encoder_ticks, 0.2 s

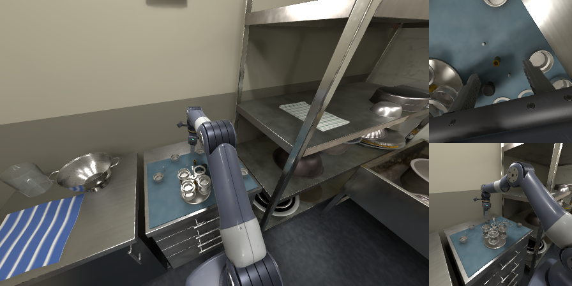R joints 3 54 44 7 81 108, 672 -9 130, 3 12 -99, 93 -38 -1, 69. Torso joints 502. Base. Camera 22 121 671, 73 -30 -61, -38 -93 0
2086,2658,2550,2127,2967,3273,69,502,0,0,2048

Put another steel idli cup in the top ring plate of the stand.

2119,2743,2438,2141,2982,3286,69,502,0,0,2048
